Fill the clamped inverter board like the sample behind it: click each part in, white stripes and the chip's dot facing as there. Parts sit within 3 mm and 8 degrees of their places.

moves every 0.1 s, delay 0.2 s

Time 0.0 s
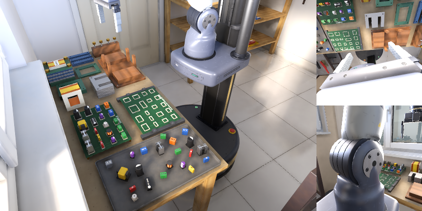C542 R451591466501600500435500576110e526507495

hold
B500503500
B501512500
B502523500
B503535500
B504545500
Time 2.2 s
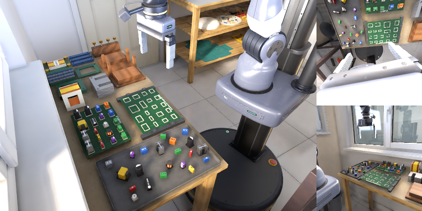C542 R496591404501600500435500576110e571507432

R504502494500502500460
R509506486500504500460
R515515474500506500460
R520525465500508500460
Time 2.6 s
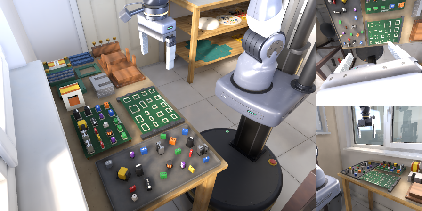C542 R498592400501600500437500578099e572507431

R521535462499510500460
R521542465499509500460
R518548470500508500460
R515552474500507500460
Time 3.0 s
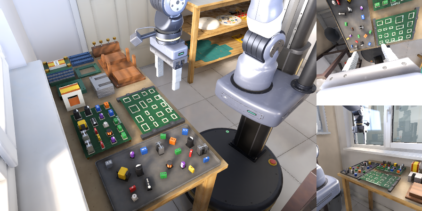C542 R505604387501600500446500584067e571508427

R512554479499505500468
R510556483499504500500
R507558488499503500500
R505558491499502500500
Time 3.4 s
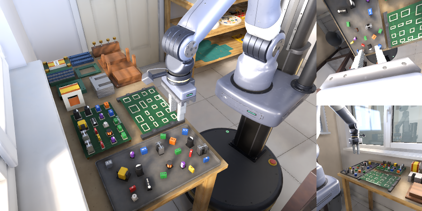C542 R512631375501600501455500589027e560514414

R504553495499502501500
R502545497
R501532499
R500519500
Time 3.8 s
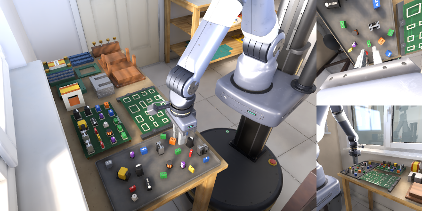C542 R514652372500600500458500591022e552522405

R500508501500500500500
hold
hold
hold
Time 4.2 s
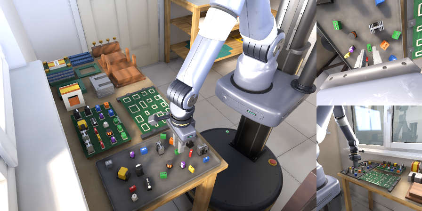C542 R514659372500600500458500591022e546527400

hold
R501499501
R501499502
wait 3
R499505500500501500500
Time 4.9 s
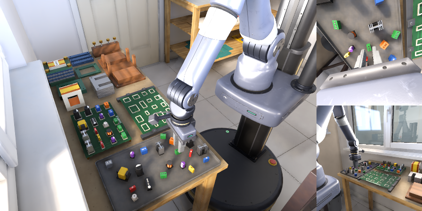C542 R514659372500600500458500591022e547527400

R498511500500502500500
R499513501
R500511501500501500479
hold
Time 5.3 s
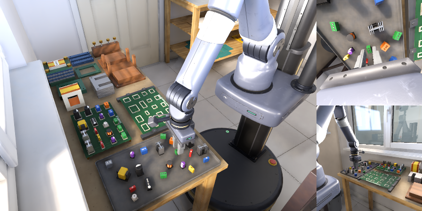C542 R513663372500600500459500591022e544529398

R500501500
hold
R500499501
R500492501
R500485504499502500500
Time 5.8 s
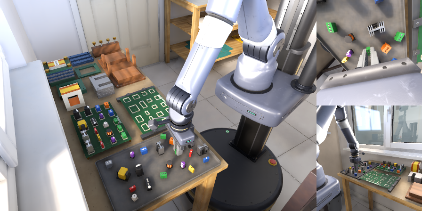C542 R513665372500600500460500592011e544530398

R498479515499510500500
R495477528500518500500
R493480540500527500500
R492485548500533500500
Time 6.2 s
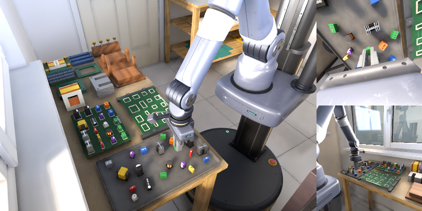C542 R512658376500600500469500595011e547525405

R491491550500534500500
R490494551501535500500
R490497552501536500500
R491500551500535500500
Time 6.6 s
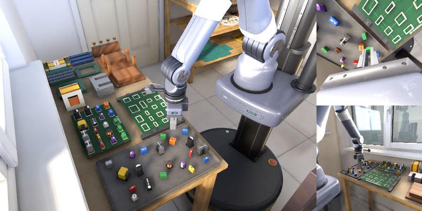C542 R509652394500600499510501599011e547520415

R491503551500535500500
R491505550501534500500
R492509546501532500500
R493512539500527500500
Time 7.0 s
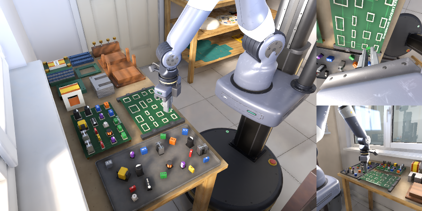C542 R505652416500600499559501580011e544519426

R495513526500518500500
R497511514501509500500
R499506505501503500500
hold
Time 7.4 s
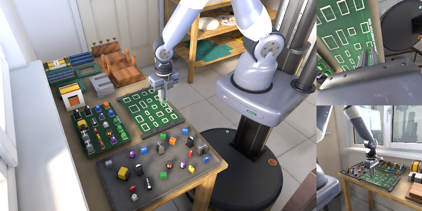C542 R502658433500600500587500550011e537522435

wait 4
R500500499
hold
hold
hold
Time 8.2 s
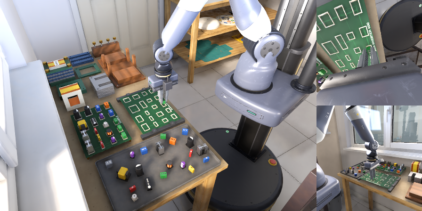C542 R501659433500600500587500549011e537523435

R502500500
R503502500
R502504500
R501505500
R500507500
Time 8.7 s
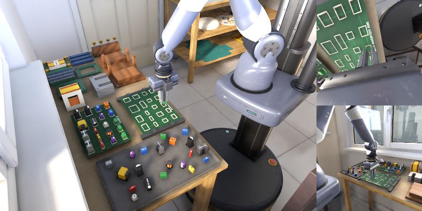C542 R502659433500600500587500549011e537523435

R500509501
R500512501
R500517501
R500517501500501500500
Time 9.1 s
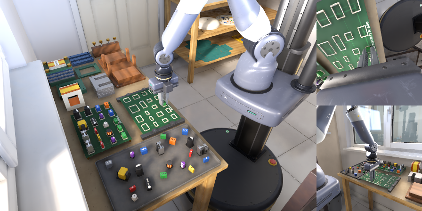C542 R502661433500600500587500549011e534524435

hold
hold
R500508500
R500501500
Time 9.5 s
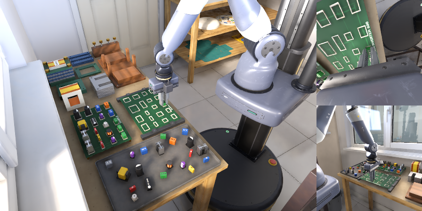C542 R502662433500600500587500549011e534525435

R501499500500500500500
R500499500500500500510
R500499500500500500508
hold
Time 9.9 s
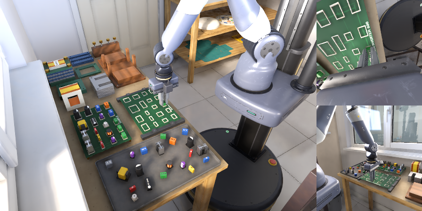C542 R502662433500600500587499549014e535525435

hold
R501498501
R501491501
R500484499
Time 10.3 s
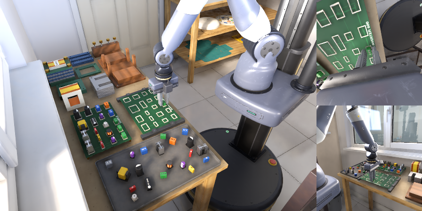C542 R502661433500600500587500549019e535524435

R500483495500498500500
R500486489500495500500
R500490472500489500500
R499493455500482500504
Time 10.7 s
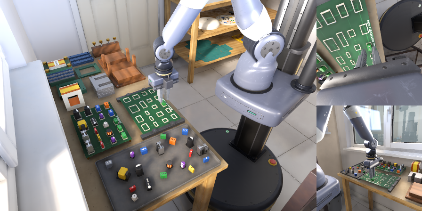C542 R502655431500600500586500552019e541520434

R499495442500477500500
R500497437500474500500
R499498435499473500500
R499500435499473500500
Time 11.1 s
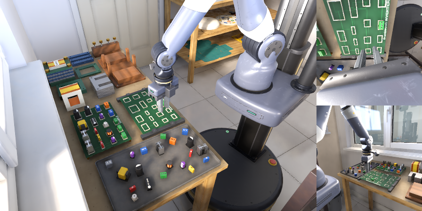C542 R502652408500600501565499576023e543521422

R499501434499473500500
R499502435500473500500
R498504435500473500500
R499506436499474500500
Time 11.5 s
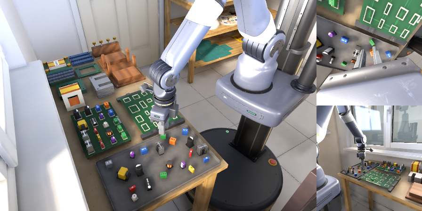C542 R501652383500600501534500594023e543524411

R499508442499476500500
R499510451499480500500
R499512467499486500500
R500511483499493500500
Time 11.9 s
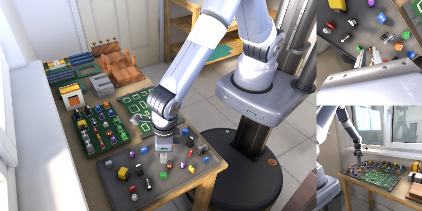C542 R501656354500600501494499600023e543534393

R500506494499497500500
hold
hold
hold
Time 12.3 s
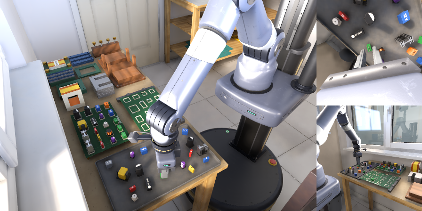C542 R500659349500600500487500599023e542538390

hold
hold
R500499502
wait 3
R500506501500501500500
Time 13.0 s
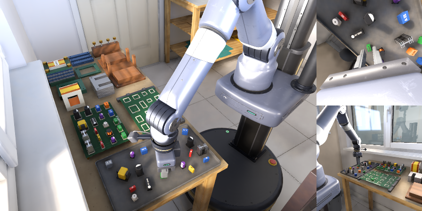C542 R500659349500600500487500599023e542538390

R500511501
R500513501
R500510501500500500477
R500506501
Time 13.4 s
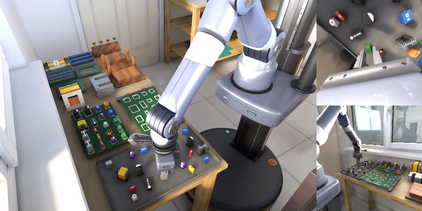C542 R500663349500600500488500599023e540540388

hold
hold
hold
hold
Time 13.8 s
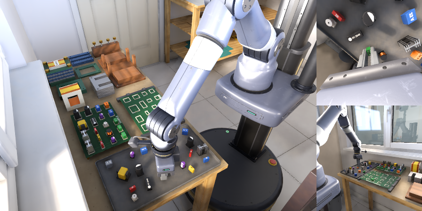C542 R500665349500600500488500599011e540541388

R501498501
R501491503500501500500
R501482507500503500500
R502473521500510500500
R504469537500517500500
R506472551500522500500
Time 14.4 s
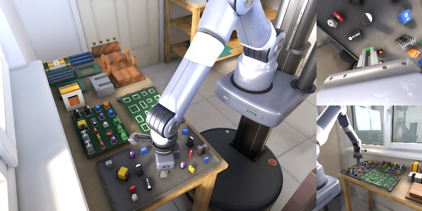C542 R500660351500600500492500600011e542536392

R506480559500526500500
R506487562500528500500
R506492564500528499500
R506497564501528499500
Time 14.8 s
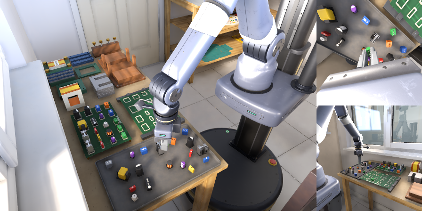C542 R502649374500600499526501596011e546523408

R506501564501528500500
R506506564501528500500
R506510562500528500500
R505515554500525500500
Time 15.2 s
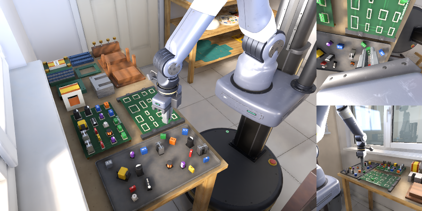C542 R505648398500600500560500580011e547519418

R505519545501520500500
R503519527501512500500
R501516513501505500500
R500509504
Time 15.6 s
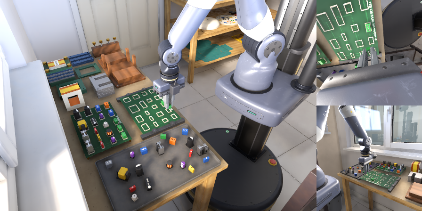C542 R507654421500600499585500553011e543519429

R500503501500501500500
hold
hold
hold
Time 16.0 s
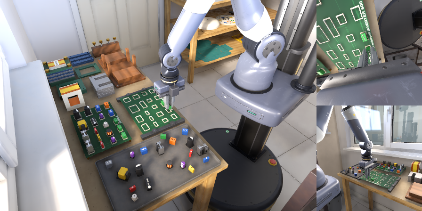C542 R507659424500600500588500548011e539522430

hold
hold
R500500499
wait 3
R500503500
R500506500
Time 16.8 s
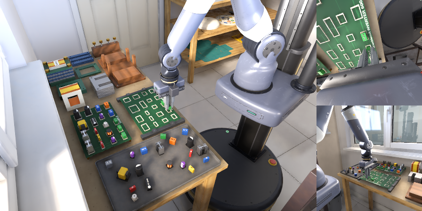C542 R507659424500600500587500548011e539522430

R500508500
R500509500
R500512500
R500515501
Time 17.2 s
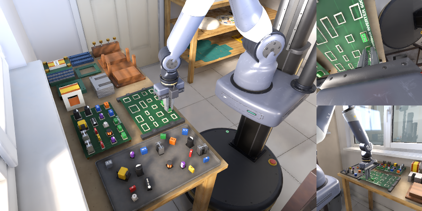C542 R507662424501600500588500548011e537524429

R500516501
hold
hold
R501508500
R501501500
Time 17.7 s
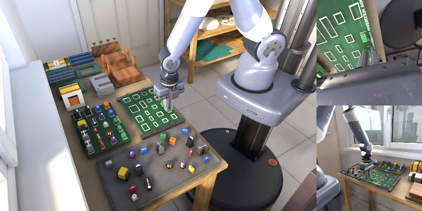C542 R507662424500600500587500548011e536524429

R501499500500499500500
R501499500500499500510
R501499500500500500508
hold
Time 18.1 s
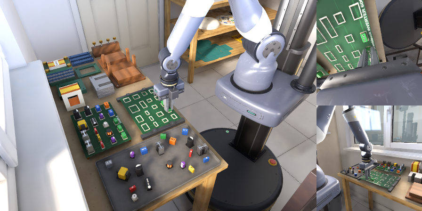C542 R507662424500600500587500549011e537524429

R500499500
R500498500
R500491501
R500484500500499500500
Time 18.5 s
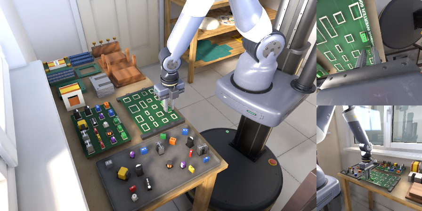C542 R507661424500600500587500549019e537523429

R499482495500496500500
R498484488500491500500
R496488474500479500500
R493492461500468500504
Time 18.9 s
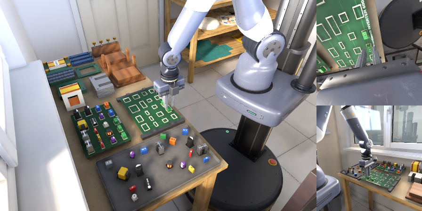C542 R507655422500600500585500552019e543519429

R491497455500463500500
R491502453500461500500
R492508455500463500500
R493512459500467500500
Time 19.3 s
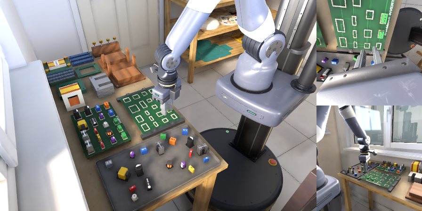C542 R504653405500600500551500586023e543521419

R495514472499478500500
R498514486499488500500
R499508496
hold
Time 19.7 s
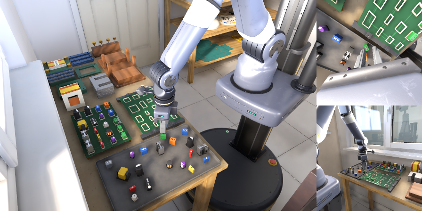C542 R501658390500600500512500599023e539527410

hold
R501500501
R501501501
R501504501
R500508501
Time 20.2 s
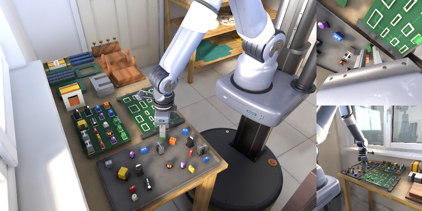C542 R501659390500600500510500599023e539527410

R500510501
R500508501500500500477
R500504501
hold
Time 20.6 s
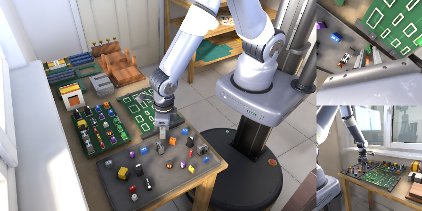C542 R501663390500600500510500599023e537529409

R501500500
hold
hold
R500499501
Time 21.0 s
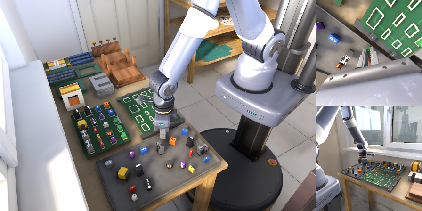C542 R501664390500600500510500599011e536530409

R500492501
R501485502500501500500
R504480507500507500500
R507479514500515500500
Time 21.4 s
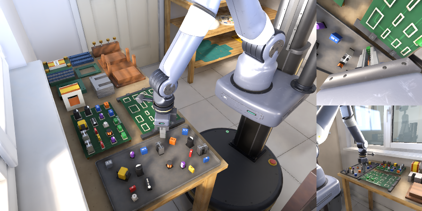C542 R501662390500600500511500599011e537529409

R510483523500524500500
R513488529500531500500
R515494532500534500500
R515499532500535500500
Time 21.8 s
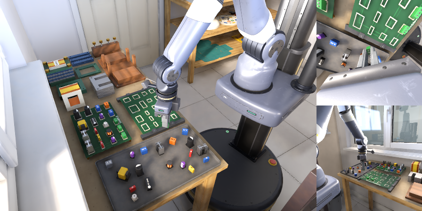C542 R505653399500600500543500590011e544521417

R514505531500534500500
R513508528500531500500
R510510521500522500500
R505510511500512500500
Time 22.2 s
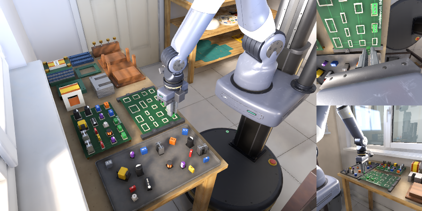C542 R511655412500600500581500558011e545519423

R502506504500505500500
hold
hold
hold
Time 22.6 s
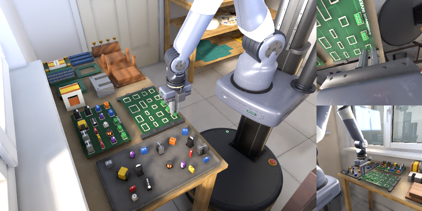C542 R512658415500600500587500548011e543520424

R500503500501500500500
R500507499
R500509499
R499508500
R500508501
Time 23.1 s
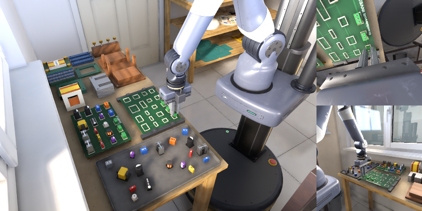C542 R512660415500600501587500548011e541522423

R500510500
R500514500
R500517500
hold
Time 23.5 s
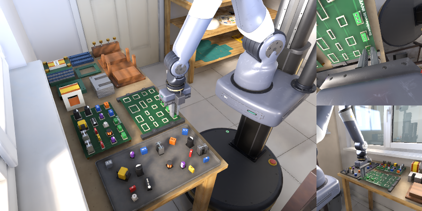C542 R512661415500600501587500548011e540522423

R500516500
hold
hold
R501508500
R501501501
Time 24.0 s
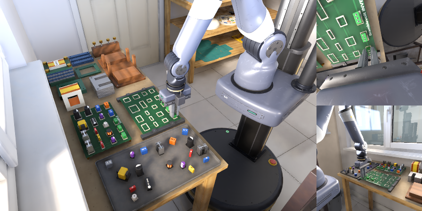C542 R512661415500600501587500548011e540523422

R501499501
R501499501500500499510
R501499500500500500508
R500499500
